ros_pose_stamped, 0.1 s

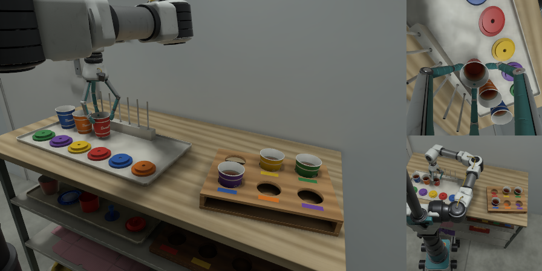R 530 4 87, 0 0 -100, -32 95 0, 61, tips 0 -36 199, 32 19 199, -33 19 199. Base. Camera -289 -568 478, 88 19 -43, 23 -97 5
pose: {position: {x: 0.5305, y: 0.0042, z: 0.0868}, orientation: {x: -0.160, y: 0.987, z: 0.001, w: 0.000}}
gripper: {position: 0.0614}
thumb: {thumb_x: 0.0000, thumb_y: -0.0360, thumb_z: 0.1992}
index: {index_x: 0.0324, index_y: 0.0190, index_z: 0.1994}
middle: {middle_x: -0.0327, middle_y: 0.0190, middle_z: 0.1995}
base: {forward: 0.0000, left: 0.0000, turn_left: 0.000}

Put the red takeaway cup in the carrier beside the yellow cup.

pose: {position: {x: 0.5212, y: -0.0423, z: 0.1117}, orientation: {x: -0.159, y: 0.987, z: 0.001, w: 0.000}}
gripper: {position: 0.0464}
thumb: {thumb_x: 0.0000, thumb_y: -0.0300, thumb_z: 0.1982}
index: {index_x: 0.0244, index_y: 0.0134, index_z: 0.1976}
middle: {middle_x: -0.0236, middle_y: 0.0135, middle_z: 0.1976}
base: {forward: 0.0000, left: -0.0002, turn_left: 0.000}
